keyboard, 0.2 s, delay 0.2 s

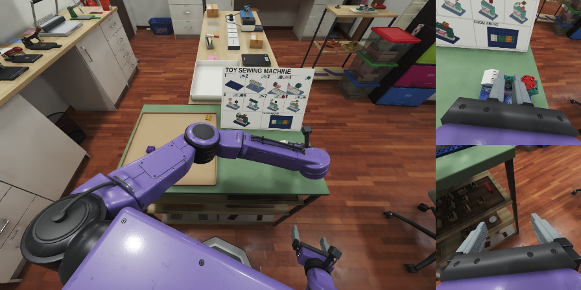R 351 716 88, 32 57 75, 92 0 -39, 94. L 318 549 402, 17 61 77, 98 0 -22, 20. Base. Head 23 54. Camera 1435, 0 81 59, 100 0 0

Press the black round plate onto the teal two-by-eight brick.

L> r1 x1
